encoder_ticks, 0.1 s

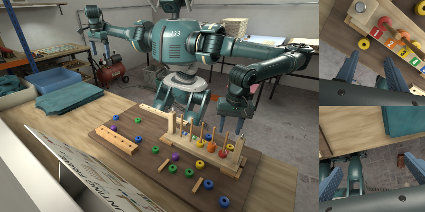R joints 122 82 -91 131 -66 110 -127, 286 -321 281, 0 0 -100, 0 -100 0, 110. L joints 108 97 -110 122 -93 89 -131, 311 426 120, 0 -1 -100, 40 -92 0, 46. Torso joints 332. Base. Camera 848 534 530, -66 -53 -52, -61 79 -3
3431,2981,1018,3536,1302,3298,604,110,3274,3154,793,3440,991,3060,557,46,332,0,0,2048

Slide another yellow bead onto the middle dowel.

3432,2981,1016,3535,1302,3298,604,110,3240,3178,736,3426,940,2984,446,46,332,0,0,2048
